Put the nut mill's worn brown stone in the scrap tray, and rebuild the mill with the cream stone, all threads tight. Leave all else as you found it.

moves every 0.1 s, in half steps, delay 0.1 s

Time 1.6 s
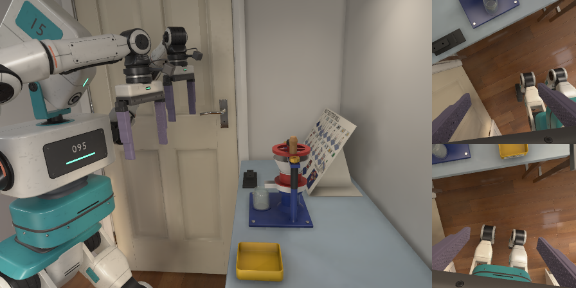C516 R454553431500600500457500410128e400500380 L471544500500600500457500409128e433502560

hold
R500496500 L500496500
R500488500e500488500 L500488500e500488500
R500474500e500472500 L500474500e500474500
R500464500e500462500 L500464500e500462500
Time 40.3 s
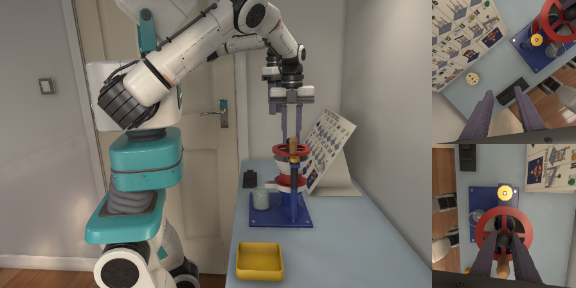C516 R559565470500600500597500474028e517472413 L558550525500600500438500421040e496486568

R500500500500408500500
R500500500500392500500
R502500499500390500500
R502500499500390500500
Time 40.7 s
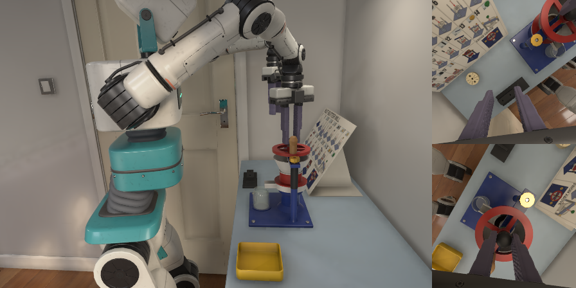C516 R559565470500600500592500538028e520475410 L558550525500600500438500421040e496486568

R502500499500390500500
R502500499500390500500
R502500499500390500500
R502500499500390500500e509516492
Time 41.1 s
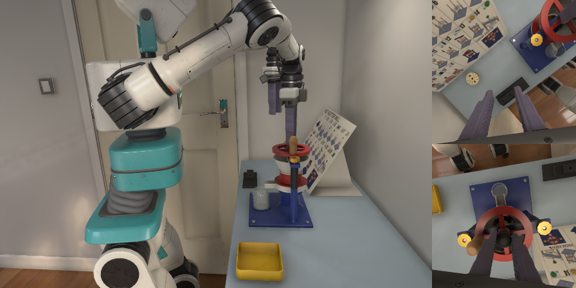C516 R558565470500600500533500594028e523481406 L558550525500600500438500421040e496486568

R502500499500390500500
R502500499500390500500
R503500501500390500500
R503500501500390500500
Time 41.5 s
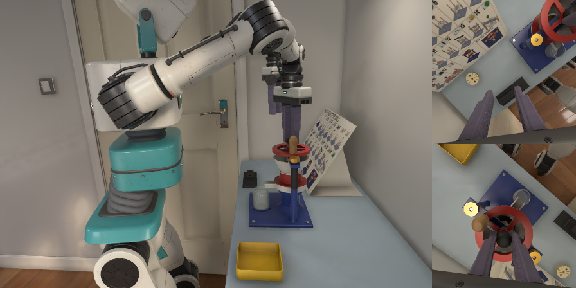C516 R558565470500600500452500588028e526485404 L558550525500600500438500421040e496486568

R503500501500390500500
R503500501500390500500
R503500501500390500500e506512498
R503500501500390500500
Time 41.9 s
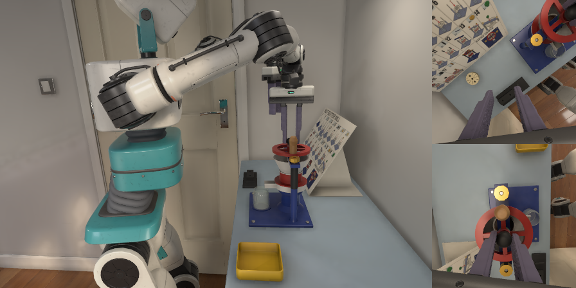C516 R559565470500600500406500534028e528490402 L558550525500600500438500421040e496486568

R501500502500390500500
R500500500500390500500
R500500500500388500500
R500500500498388501500
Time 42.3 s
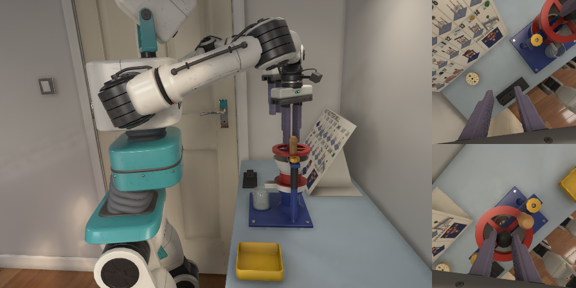C516 R559565470500600500417501444028e529493401 L558550525500600500438500421040e496485568

R500500500498390501500
R500500500500390500500e503508501
R500500500500390500500
R500500500498390501500
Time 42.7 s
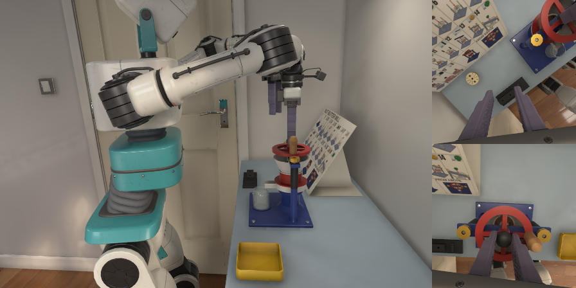C516 R559565470500600501487501401028e530496401 L558550525500600500438500421040e496486568

R500500500498396501510
R500500500500434500500
hold
hold
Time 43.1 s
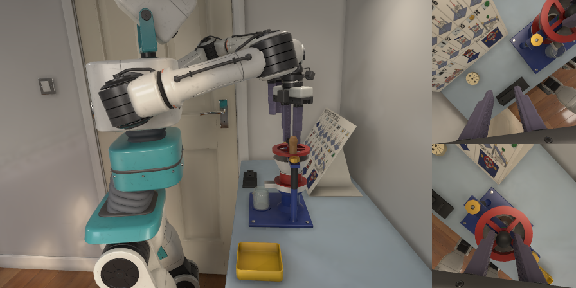C516 R559565470500600501545500411038e531498400 L558550525500600500438500421040e496486568

R500500500498508501500
R500500500500548500500
R500500500500588500500
R500500500500606500500e496484500
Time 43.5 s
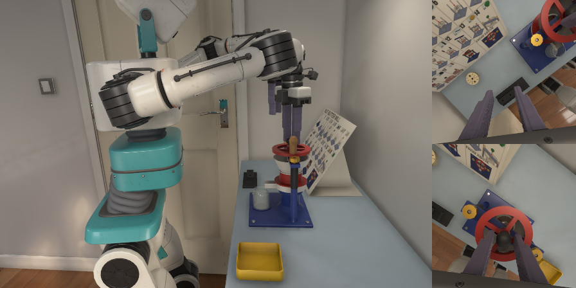C516 R559565470500600500522500402038e530498401 L558550525500600500438500421040e496486568

R500500500500610500500
R500500500500610500500
R500500500500610500500
R500500500500610500500
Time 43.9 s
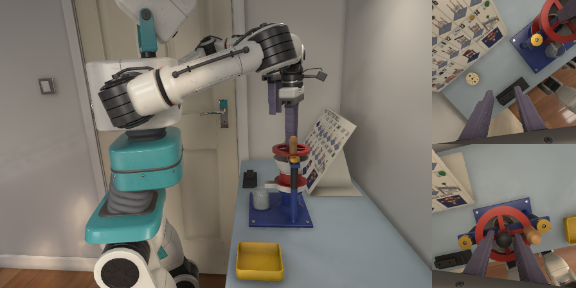C516 R559565470500600500452500412038e530495401 L558550525500600500438500422040e496485568

R500500500500610500500e493480503
R500500500500612500500
R500498500500612500500
R500498500500610500500
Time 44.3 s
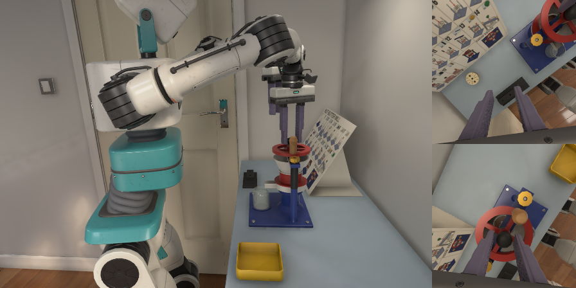C516 R559565470500600500401500488038e528492402 L558550525500600500438500421040e496486568

R500500500499610498500
R501500502499610498500
R498500501500610500500e492478506
R500500500500610500500
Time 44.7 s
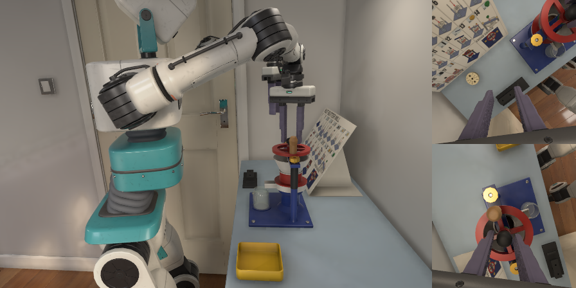C516 R559565470500600500418500557038e527488403 L558550525500600500438500421040e496486568

R500500500500610500500
R500500500500610500500
R500500500500610500500
R500500500499610498500e486474513
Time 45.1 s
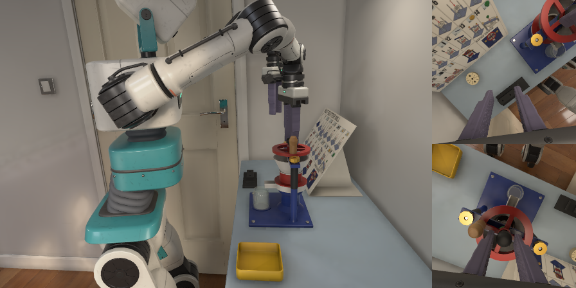C516 R559565470499600500498500600038e525484404 L558550525500600500438500422040e496485568

R500500500499610498500
R500498500500610500500
R500500500500610500500
R500500500500610500500
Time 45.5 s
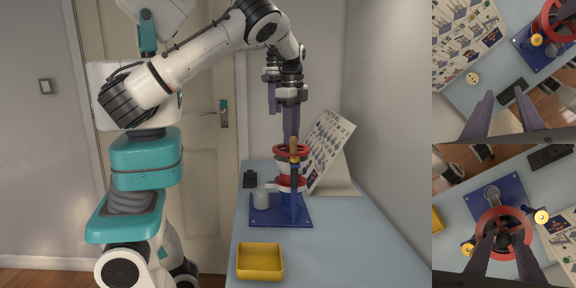C516 R559564470500600500573500568038e523479407 L558550525500600500438500421040e496485568

R498500501500602500500e482478519
R500500500500562500500
R500500500500522500500
hold
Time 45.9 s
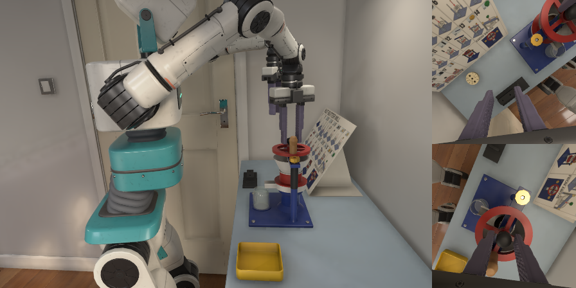C516 R559565470500600500599500515038e519475410 L558550525500600500438500421040e496486568

R500500500500498500462
hold
hold
hold
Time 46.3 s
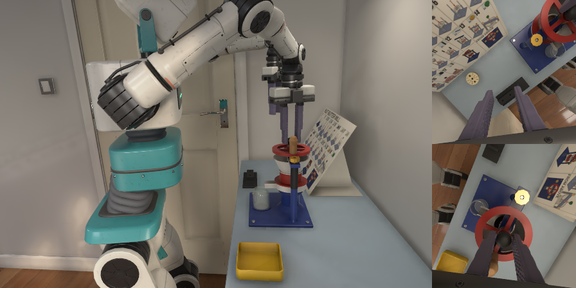C516 R559565470500600500599500515032e519475410 L558550525500600500438500421040e496486568

hold
hold
R502500499500456500500
R502500499500410500500
R502500499500396500500
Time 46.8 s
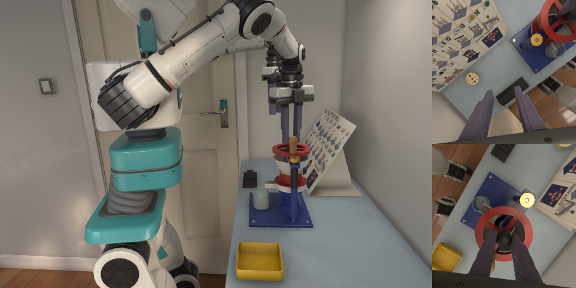C516 R559565470500600500593500538028e520476410 L558550525500600500438500421040e496486568

R502500499500394500500
R502500499500394500500
R502500499500394500500
R502500499500394500500
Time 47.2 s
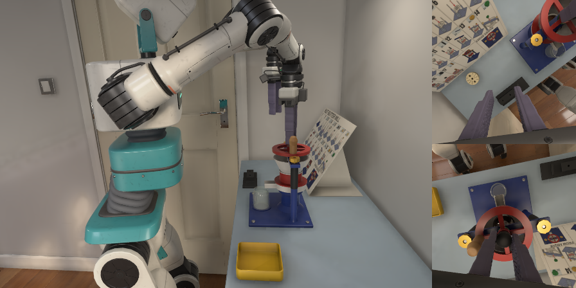C516 R558565470500600500537500593028e523480406 L558550525500600500438500422040e496486568

R502500499500394500500
R502500499500394500500e508516494
R503500501500394500500
R503500501500394500500
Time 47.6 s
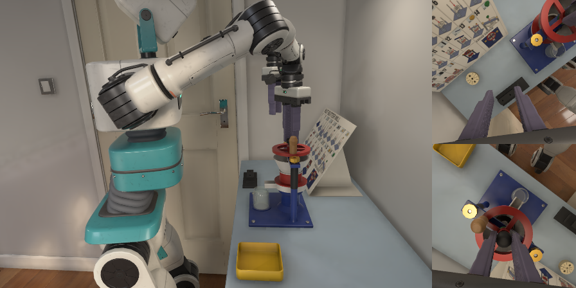C516 R558564470500600500459500591028e526485404 L558550525500600500438500421040e496486568

R503500501500394500500
R503500501500394500500
R503500501500394500500
R503500501500394500500e506512498
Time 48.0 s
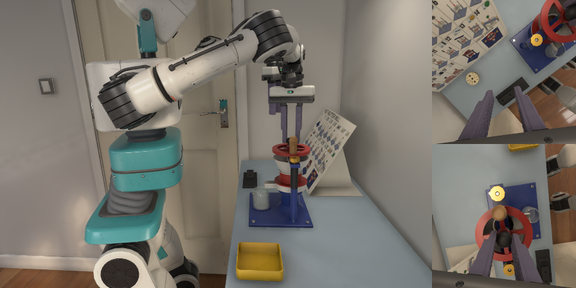C516 R558564470500600500406500533028e528489402 L558550525500600500438500421040e496486568

R503500501500392500500
R501500502500392500500
R501500502500394500500
R501500502500394500500
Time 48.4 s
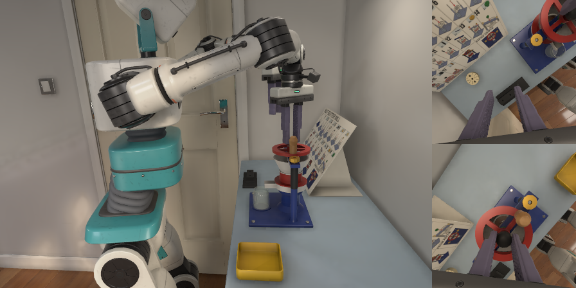C516 R559564470500600500411500454028e529492401 L558550525500600500438500421040e496485568

R500500500500394500500
R500500500500394500500
R500500500500394500500e503508501
R500500500500394500500
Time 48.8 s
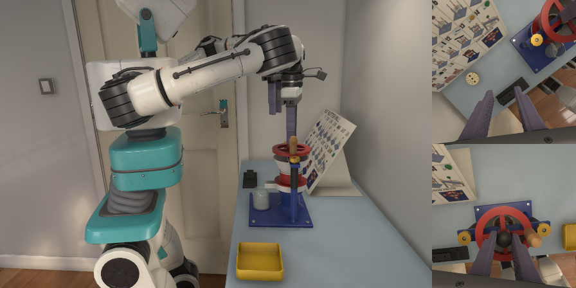C516 R559564470500600500471500404028e530496401 L558550525500600500438500421040e496485568

R500500500500394500500
R500500500498394501500
R500500500498400501500
R500496500500438500500
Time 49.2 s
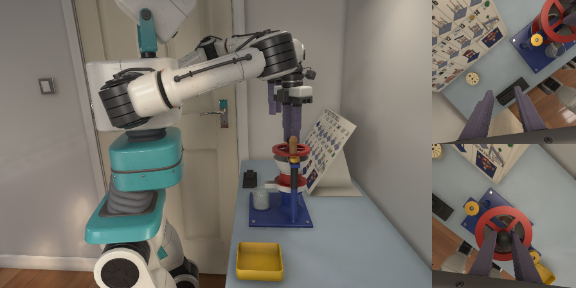C516 R559564470500600500549500413028e531498401 L558550525500600500438500421040e496486568

R500492500500478500500
hold
hold
hold
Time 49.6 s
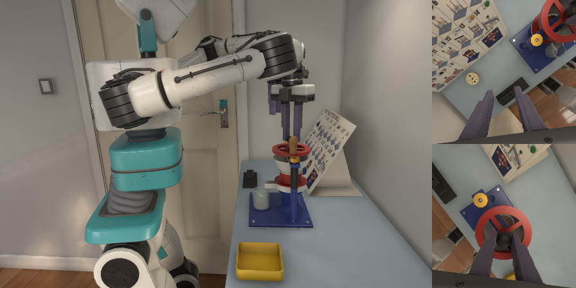C516 R559563470500600500564500423028e531499401 L558550525500600500438500421040e496486568

R502482499500506500500
R505464496500516500500
R515466489500530500500
R531480480500546500500
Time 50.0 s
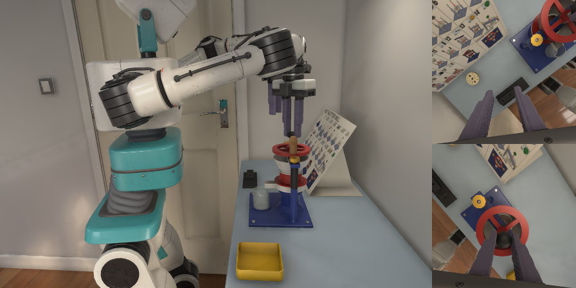C516 R559559470500600500560500420028e530497401 L558550525500600500438500421040e496486568

R547500467500570500500e498494490
R554518459500592500500e500500485 L500500496
R549530457500600500500 L500500478500502500500
R543536458499602498500 L501502456500506500500
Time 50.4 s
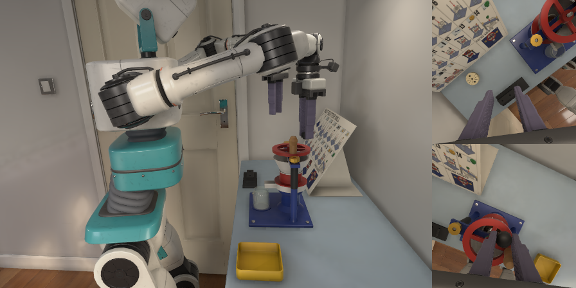C516 R570560462499600500503500400028e530496399 L558550524500600500438500422040e496485568

R537536458499604498500 L502506432500512500500
R531536461499604498500 L502510412500516500500
R529536461500604500500 L502512402500518500500e539492442
R526536463502604499500 L503516399500522500500e538494436
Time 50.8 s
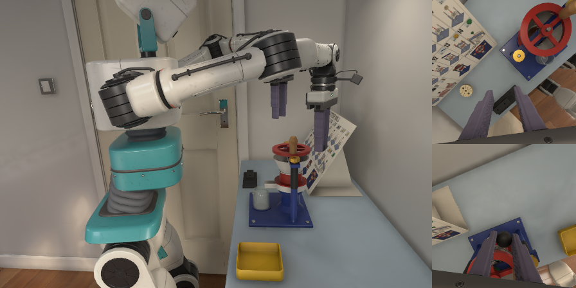C516 R577568453500600500431500428028e531499395 L558552508500600500431500428040e502485561

R522536465501604497500 L503518399500524500500e537500434
R519536464499604498500 L501522400498524501500e537506434
R517534464500604500500 L502526403497522499500e535510433
R517536464500604500500 L502532408499520498500e530514433
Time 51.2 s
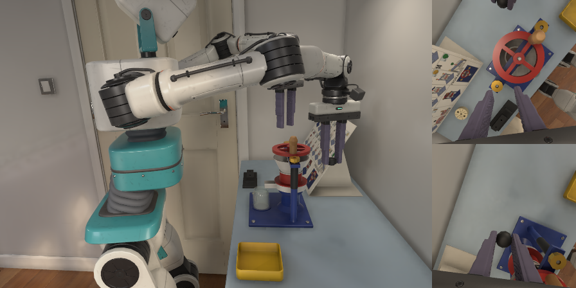C516 R582576445500600500400500499028e531502391 L558556486499600500419500441040e511484546

R516536465500602500500e502508488 L502536423499516498500
R516536465500602500500e499504487 L502538443499510498500
R514536466499604498500 L501536471
R511538465499604498500 L501532491498502501500
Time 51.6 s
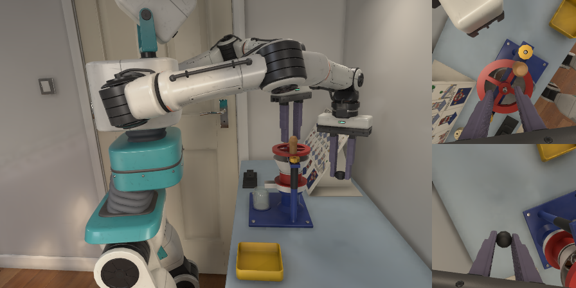C516 R586584438500600500428500570028e531504388 L559564471500600501413500450040e517488533

R509538464500604500500 L500524500
R509538464500604500500 L501514502500500500460
R508540462500604500500
R507544460500604500500
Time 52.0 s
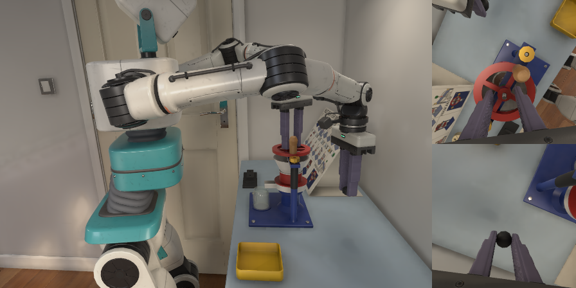C516 R588592430500600500499500600028e531506384 L559568470500600500413500450040e518491532

R505546461499604498500 L500500500
R504546459497604499500e500512489
R502552458500604500500e500512489
R501558456500604500500
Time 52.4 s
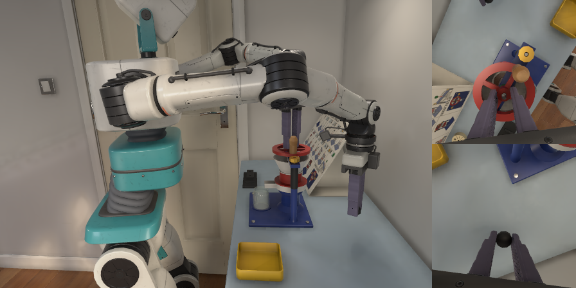C516 R589603421500600500571500571028e531510381 L559568470500600500413500451025e518491532

R499566457500600500500
R496570460499592498500e497542484 Le500502500
R498562475499564498500e498542490
R499548492500532500500
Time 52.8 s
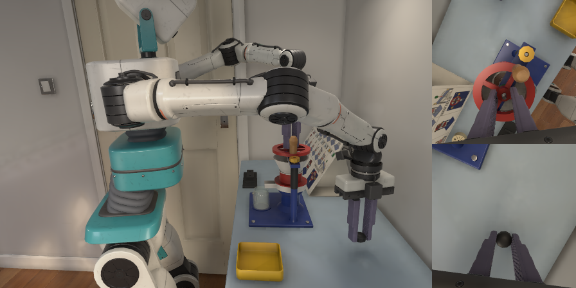C516 R589616412500600500599500513028e530516378 L559568470500600500413500450025e518491532

R499528498500512500500
R500514500500504500516
hold
hold
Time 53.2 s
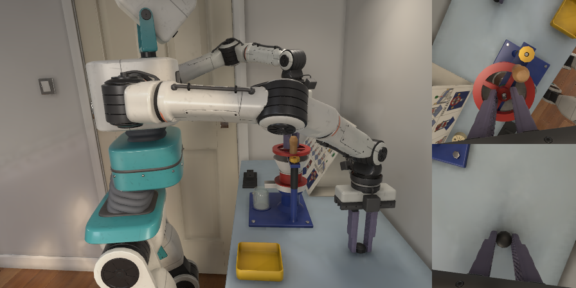C516 R589623411500600500600500497028e530521378 L559568470500600500413500450025e518491532

hold
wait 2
R500502500
hold
R500500500
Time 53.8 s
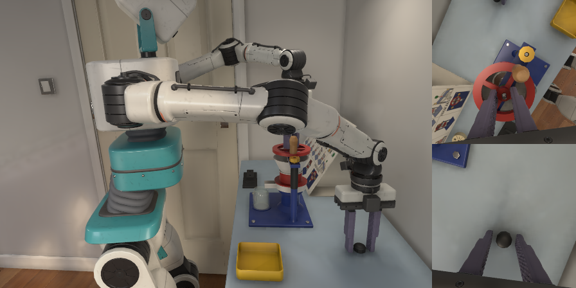C516 R589623411500600500600500498044e530521379 L559568470500600500413500450025e518491532

hold
hold
L500478500
L500454500
L500432504
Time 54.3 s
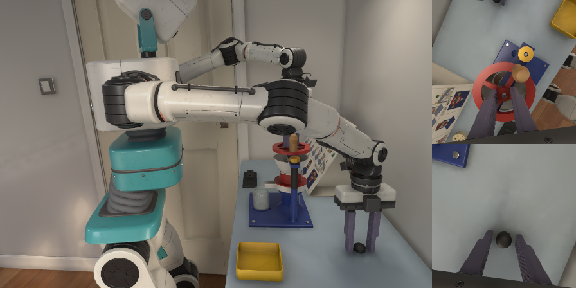C516 R589623411500600500600500498044e530521379 L559567470500600500413500451025e518490532

L500424511e483464505
L500422530e479462518
L499430553e476470536
L501450578e472482557
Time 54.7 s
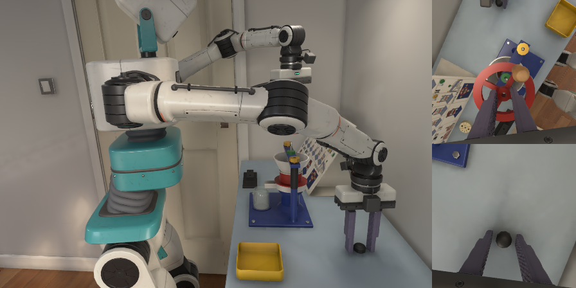C516 R589623411500600500600500498044e530521379 L559551473500600500413500450025e514483534

L501474593e472496568
L501502600e472508573
L500528598e474518572
L501552589e478528566
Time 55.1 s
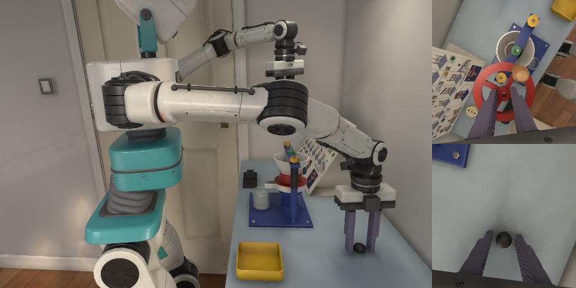C516 R589623411500600500600500498044e530521379 L559546495500600500413500451025e508482548

L501570578500502500500e481536558
L501584565e485540547
L501592554e491540536
L501598543
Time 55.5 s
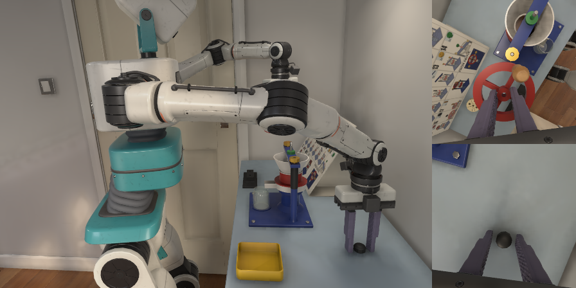C516 R589623411500600500600500498044e530521379 L559563512500600500413500451025e504490562

L500600535
L498604527
L500604522e507542506
L501604517500502500500e509540501
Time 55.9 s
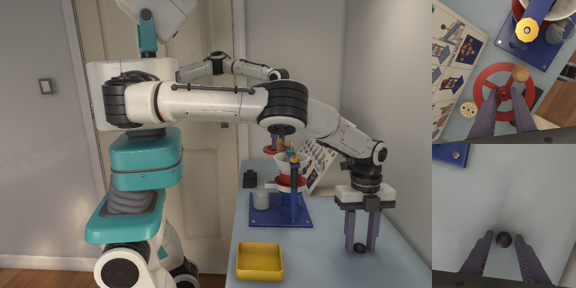C516 R589623411500600500600500498044e530521379 L559586519500600500413500451025e504500567

L501604513e512548497
L499606507e514548492
L500600504
L501580502
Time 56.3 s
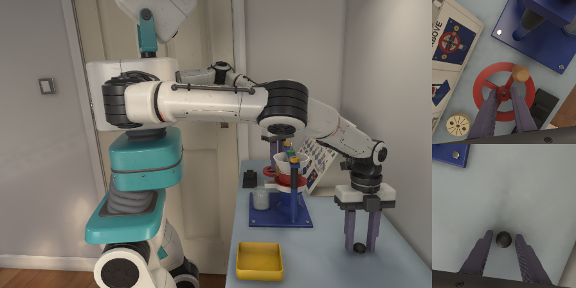C516 R589623411500600500600500498044e530521379 L559610521499600500412499452025e506510566

L500556500
L499530498
L500514500500500500515
L500504500
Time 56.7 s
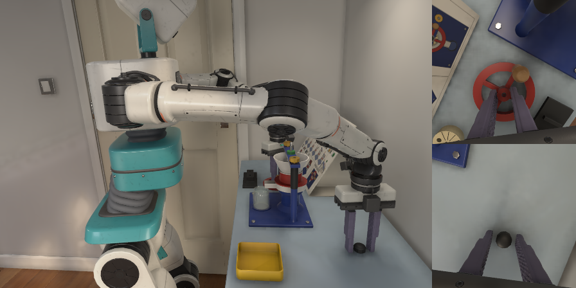C516 R589623411500600500600500498044e530521379 L559621522500600500412500452025e508518564

hold
hold
hold
hold
